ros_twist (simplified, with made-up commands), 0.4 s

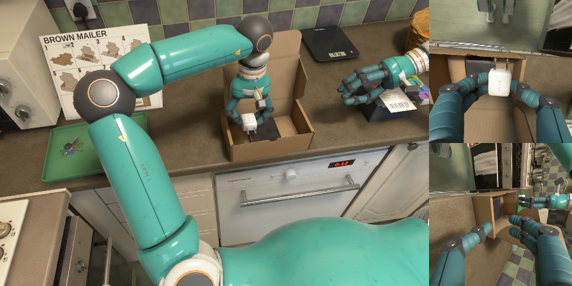R 447 -203 1105, -2 87 -50, -2 50 87, 27, tips 0 -22 145, 12 22 147, -12 22 147. L 440 56 1078, 0 1 -100, -3 100 1, 30, tips 0 22 145, 12 -24 146, -12 -25 146. Base. Camera -45 184 1617, 62 -5 -79, -14 -99 -5

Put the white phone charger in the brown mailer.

right_twist: {linear: {x: 0.000, y: 0.000, z: 0.000}, angular: {x: 0.00, y: 0.00, z: 0.00}}
right_gripper: {position: 0.027}
right_thumb: {thumb_x: 0.000, thumb_y: 0.000, thumb_z: 0.000}
right_index: {index_x: 0.000, index_y: 0.000, index_z: 0.000}
right_middle: {middle_x: 0.000, middle_y: 0.000, middle_z: 0.000}
left_twist: {linear: {x: 0.069, y: -0.178, z: -0.089}, angular: {x: 0.00, y: 0.00, z: 0.00}}
left_gripper: {position: 0.015}
left_thumb: {thumb_x: 0.000, thumb_y: 0.000, thumb_z: 0.000}
left_index: {index_x: 0.000, index_y: 0.000, index_z: 0.000}
left_middle: {middle_x: 0.000, middle_y: 0.000, middle_z: 0.000}
cmd_vel: {linear: {x: 0.000, y: 0.000}, angular: {z: 0.000}}
